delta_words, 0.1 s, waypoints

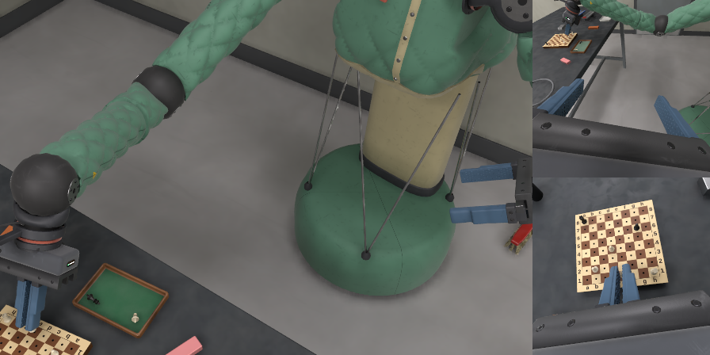R -349 753 394, -20 79 -57, -94 0 33, 6. L 293 629 531, -87 43 25, 40 29 87, 110. Camera 804, 0 74 67, 100 0 0

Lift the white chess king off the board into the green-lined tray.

R up 22 ccw 1 close 2 L right 1 tipaway 0
